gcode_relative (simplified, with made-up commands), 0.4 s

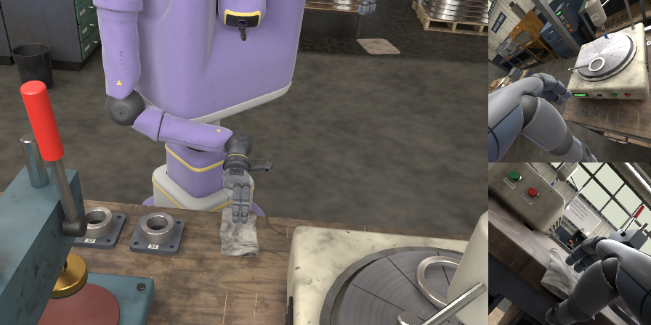R 416 -209 0, 47 -44 -77, 55 -53 64, 66, tips 17 -1 106, 26 81 106, 7 81 106. L 476 -44 477, -1 0 -100, -100 0 1, 83, tips 17 11 104, 26 -92 107, 7 -92 107. Camera 1016 -769 718, -60 56 -57, 65 76 6

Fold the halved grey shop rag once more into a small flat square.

T1 G91 G1 X-0.1 Y-1.2 Z7.3 A0.0 B0.0 C0.9 S51.4
T1 M100 (thumb) 0.0 5.6 0.1
T1 M100 (index) 0.0 -7.2 0.1
T1 M100 (middle) 0.0 -6.3 -0.2
